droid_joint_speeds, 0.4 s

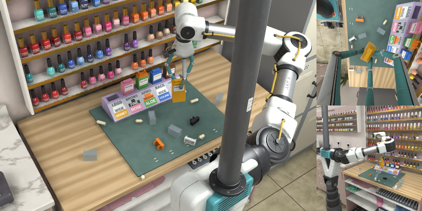R joints 123 60 -100 114 107 -98 82, 535 -301 238, 1 -1 -100, 88 -47 1, 22, tips 0 -24 200, 10 10 197, -9 10 198. Torso joints 290. Base. Camera -329 477 1192, 58 -45 -68, -59 -81 4

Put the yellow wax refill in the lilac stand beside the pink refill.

[-0.07, -0.72, 0.07, -0.82, 0.02, -0.02, -0.55, 0.96, 0.000, 0.000, 0.000, -0.012, 0.002, -0.005, 0.011, 0.011, -0.002, -0.002, 0.000, 0.000, 0.000]
